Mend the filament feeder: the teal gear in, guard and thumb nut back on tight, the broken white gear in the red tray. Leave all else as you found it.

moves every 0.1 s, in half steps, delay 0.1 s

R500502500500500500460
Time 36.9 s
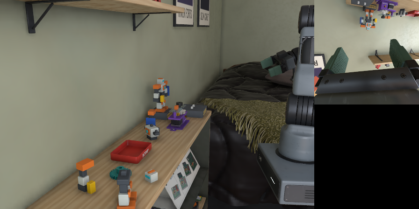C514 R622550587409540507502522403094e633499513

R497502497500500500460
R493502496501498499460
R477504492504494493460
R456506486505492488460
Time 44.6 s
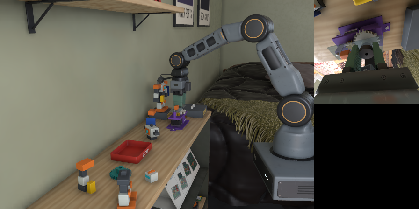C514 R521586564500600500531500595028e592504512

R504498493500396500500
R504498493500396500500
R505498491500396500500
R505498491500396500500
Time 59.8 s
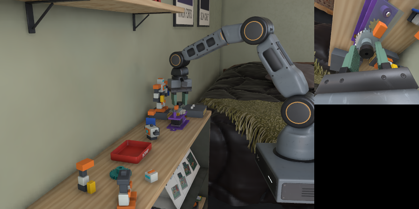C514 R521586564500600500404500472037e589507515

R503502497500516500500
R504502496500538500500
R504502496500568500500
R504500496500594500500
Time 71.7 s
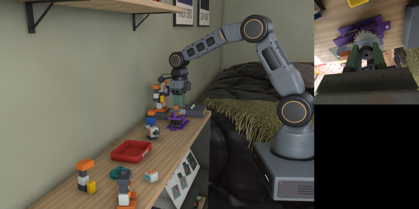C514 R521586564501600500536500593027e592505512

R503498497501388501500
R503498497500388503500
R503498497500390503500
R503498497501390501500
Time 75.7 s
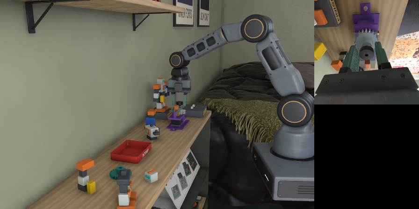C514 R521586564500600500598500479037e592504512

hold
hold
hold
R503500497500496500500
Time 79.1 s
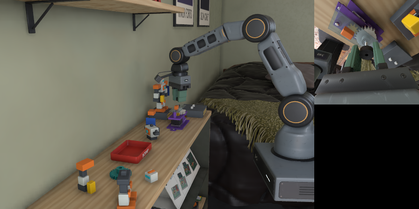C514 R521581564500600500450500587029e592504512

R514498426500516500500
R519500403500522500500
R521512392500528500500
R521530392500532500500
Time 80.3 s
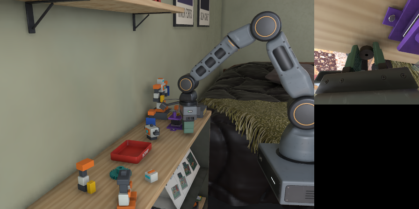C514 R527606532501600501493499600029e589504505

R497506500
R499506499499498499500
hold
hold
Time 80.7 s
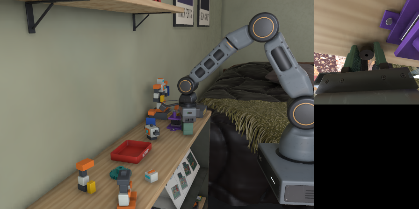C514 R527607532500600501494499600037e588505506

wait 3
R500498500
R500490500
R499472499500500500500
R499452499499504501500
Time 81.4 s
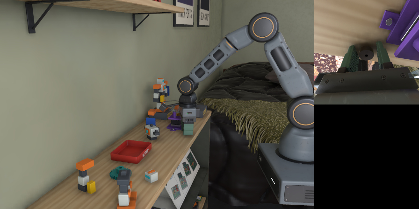C514 R527607532499600501494499600042e588505506

R499434499499510507500
R496424502501516514491
R495424509502522518500
R489430520504526520500
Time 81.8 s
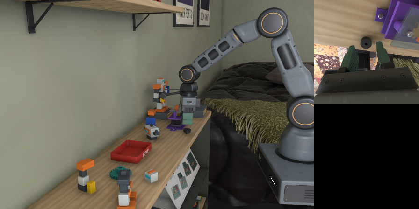C514 R526592533492600502504499600042e599500502

R483444539504528522500
R479458552504526522500
R476472562502526521500
R473486565504524520500
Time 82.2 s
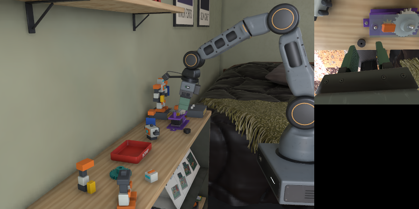C514 R523581541479597506521498598036e602499502

R474504555503518514500
R479520538502510510500
R484530520
R489530509501502501500
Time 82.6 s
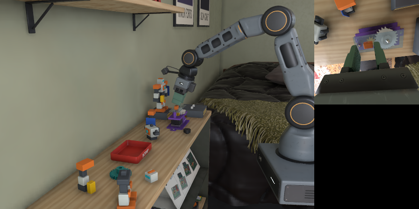C514 R517581552469595511534500594033e599500506

R493522502
R497514500
hold
hold
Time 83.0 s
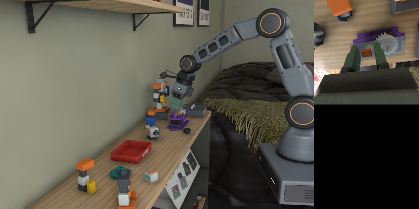C514 R516585554469594512535500594033e596502508

hold
R500502497500500500467
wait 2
R500502500
hold
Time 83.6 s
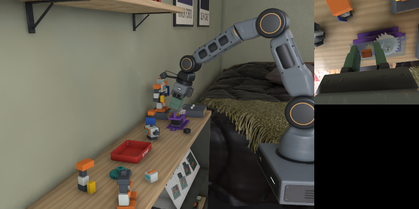C514 R516585553469594512535500594030e596502508

hold
hold
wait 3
R500498500
R500492500
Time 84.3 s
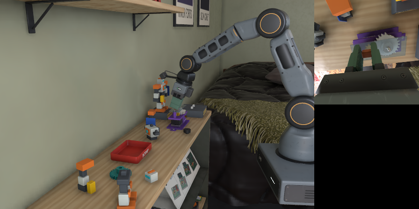C514 R516585553469594512535500594021e596502508

R501478499
R501466499
R500468494
R498478485
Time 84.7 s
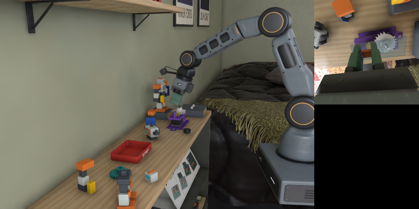C514 R516579553469594512535500594021e598501506

R491488462
R485494440
R480498419
R478500406
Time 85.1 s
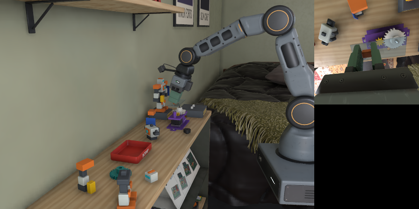C514 R513577544469594512535499594021e599500504

R476504399
R476512399
R478534409
R481558423
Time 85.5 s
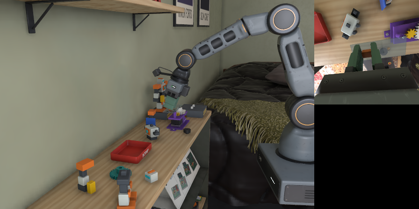C514 R508578523469594513535499594021e600499498

R487582450
R493592472
R497584489
R500566497
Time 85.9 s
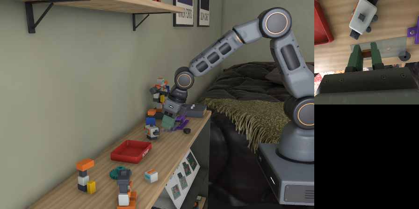C514 R505596513469594512535500594021e592502496

R501546501
R501530501
R500518500
R500512500500500500514
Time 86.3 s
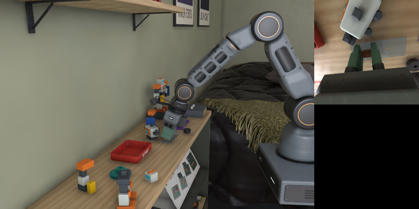C514 R505604513469594512535500594021e586505497

hold
R501506499
hold
hold
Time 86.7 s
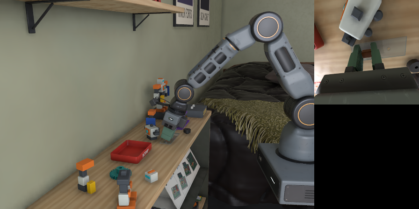C514 R505605513469594512535500594022e586505497

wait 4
R500502500
R499504501
hold
hold
hold
R500498500
R500490500
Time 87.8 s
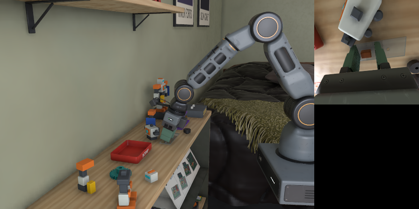C514 R505605513469594512535500594035e585505497

R500468500
R500448500501502501500
R502428504501506501500
R505416513500508500500
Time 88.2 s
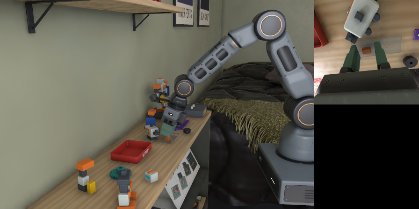C514 R505599514469594512536499593035e589503497

R514420538500512500500
R522434564501514501500
R529460587501512501500
R534480599500512500500
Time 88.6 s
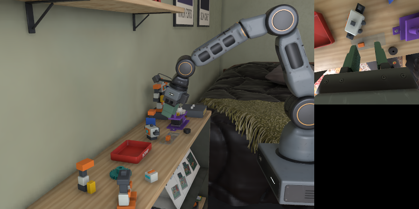C514 R508582521469594515543499590035e598499497

R537494605500512500500
R535500606501512501500
R535504603501510501500
R534506599501510501500
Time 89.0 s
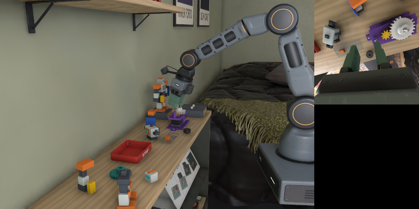C514 R515579544470594518551500586035e601499502

R529510584501510501500
R522516564501508501500
R510528536500506500500
R499540516
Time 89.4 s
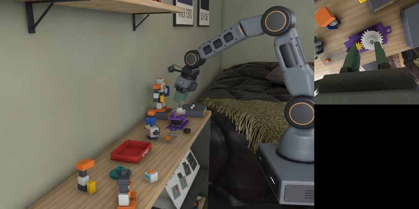C514 R522581563471593520557500582035e599501508

R492542506
R492538506
R493526505
R496516502
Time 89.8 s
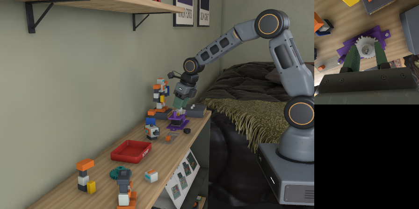C514 R521589565471594520558500582035e595503511

hold
R500504500
R500502500500502500465
hold
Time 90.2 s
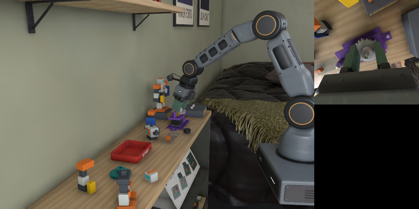C514 R520590565471594520557500582035e595503512

hold
hold
hold
hold
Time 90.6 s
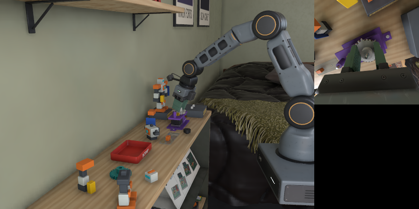C514 R520590565471594520558500581027e595503512

hold
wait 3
R501496499
R501488499
R501472499
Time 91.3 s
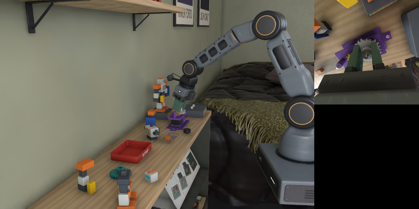C514 R520590565471594520558500581022e595503511

R500460500
R500454500
R500458497500498500500
R498472493
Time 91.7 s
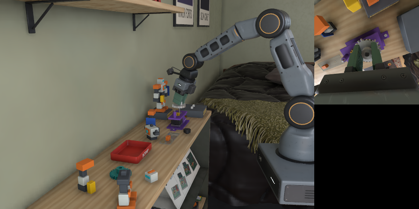C514 R520581565471594520558500581022e598501509

R492488485500496500500
R483498465500492500500
R471502443500488500500
R460502422500484500500
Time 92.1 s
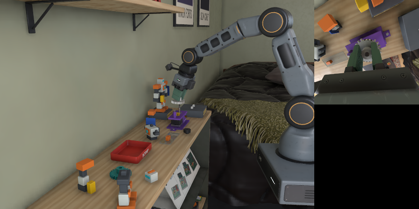C514 R518578561470594519555500583022e599501508

R454502408500482500500
R451502403500480500500
R449502402500478500500
R449502399500478500500
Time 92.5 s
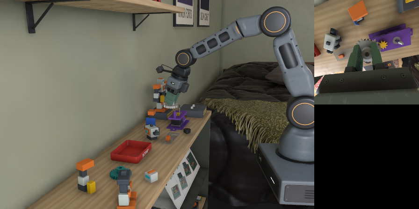C514 R509578543469594516544500590022e596501503

R449502399499480501500
R448500400499480501500
R449502402500478500500
R448502400500478500500
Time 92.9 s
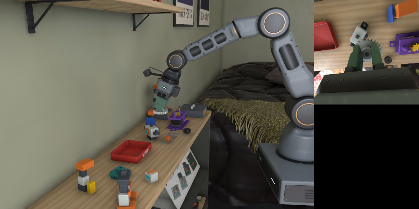C514 R496578519466594510528500596022e590503497

R448502400499480501500
R449502402499480501500
R451506403499478501500
R454520408500476500500
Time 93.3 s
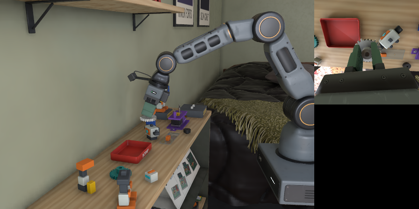C514 R486578500465594506515500599022e584505493

R458538418500476500500
R472552445499480501500
R486554471499484501500
R495540490
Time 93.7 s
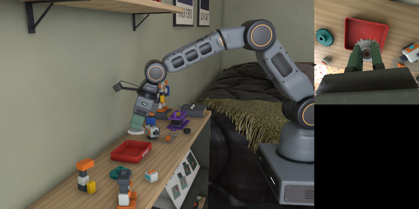C514 R478585484465594500498500600022e575511489

R499524499500496500500
hold
hold
hold
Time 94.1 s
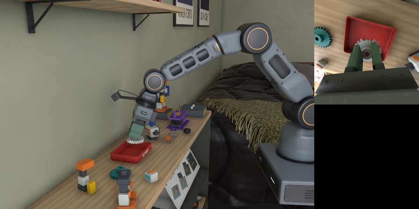C514 R477591482465594498493500600022e573513488

R496506499
R491510498
R481524497
R474536498
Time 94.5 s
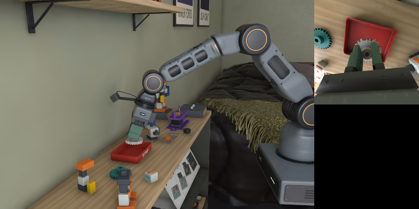C514 R475592482465594498494500600022e572514488

R479542499
R490542499
R499534499
R500528500
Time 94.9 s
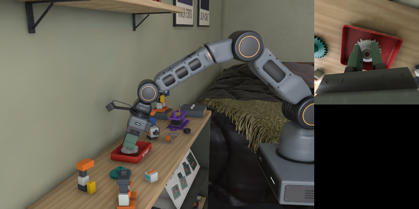C514 R472600482465594498494500600022e567519488

R500518500
R500512500500500500514
R501512499
hold
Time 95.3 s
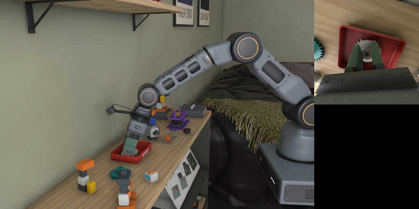C514 R472603482464593498494500600022e566520488

hold
hold
hold
hold
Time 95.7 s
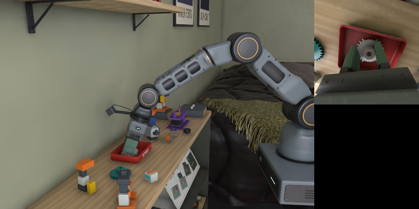C514 R472603482464593498494500600035e566520488

hold
R501502501
R501494501
R500472500500498500500
R500448497
R501426493500494500500
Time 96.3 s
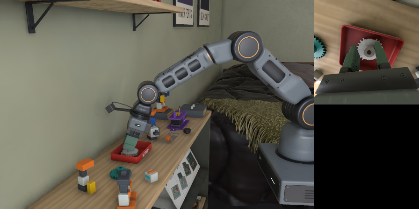C514 R472599482465594497493500600036e566519488

R503418481500490500500
R502426453500488500500
R505444423500488500500
R506470399500488500500
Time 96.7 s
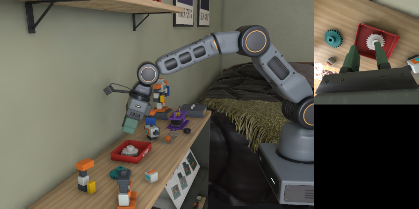C514 R472583475465594495486500599036e571515487

R507492392500488500500
R504520398500486500500
R505542412499486501500
R503556440499490501500
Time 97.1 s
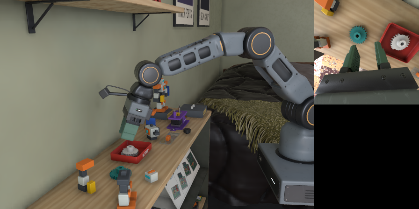C514 R473583453466594492476500597036e571516479

R503560467500492500500
R501544487500494500500
R501524499
R501510501
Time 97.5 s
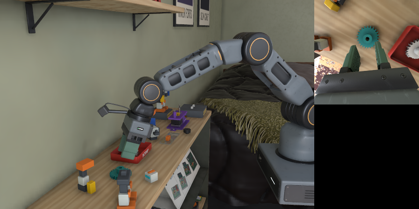C514 R473593447466593490471500596036e568520475

hold
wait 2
R499504499
R493512499
R484526496499500501500
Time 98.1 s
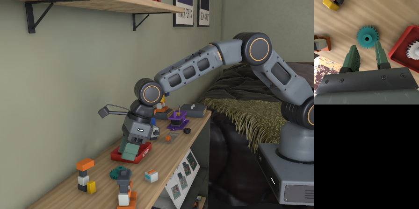C514 R473594447466593490471500596036e567521475

R477536495
R479538494
R484536496
R491526498
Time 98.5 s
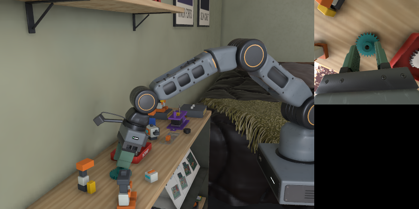C514 R469600446465593489471500596036e564525474

R496516499
hold
hold
R501502499500500500464
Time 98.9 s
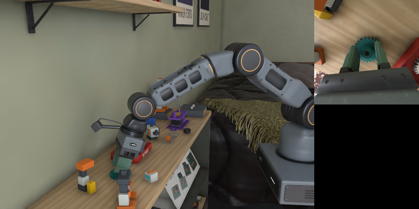C514 R468603446465593489471500596036e562528474

hold
hold
R500502500
hold
hold
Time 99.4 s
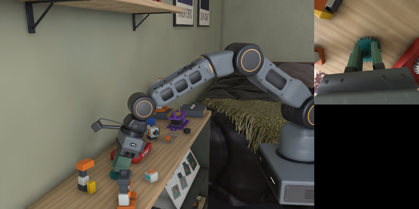C514 R468603446465593489471500596022e562528474

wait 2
R500498500
R500488500
R500466500500502500500
R501444501500506500500
R506422508500514500500
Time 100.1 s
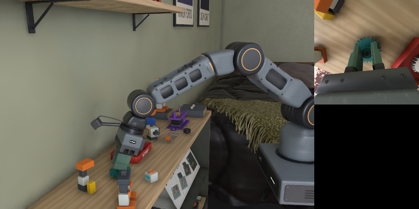C514 R468600446465593489472500596021e563527474

R511412521500520500500
R520418546500526500500
R531438572500528500500
R539464590500526500500
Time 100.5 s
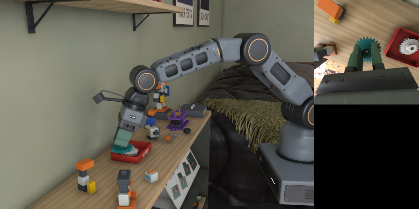C514 R470582451464593494485501599021e568519476

R544484600501524499500
R545498601501522499500
R545502604500522500500
R545504604500522500500
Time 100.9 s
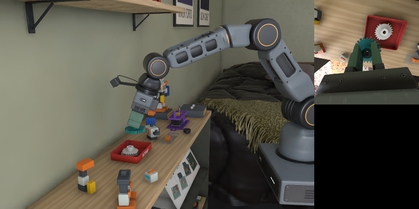C514 R480577474463593501506501600021e581508486

R547504603501522499500
R545504601501522499500
R547502603500522500500
R545502604500522500500
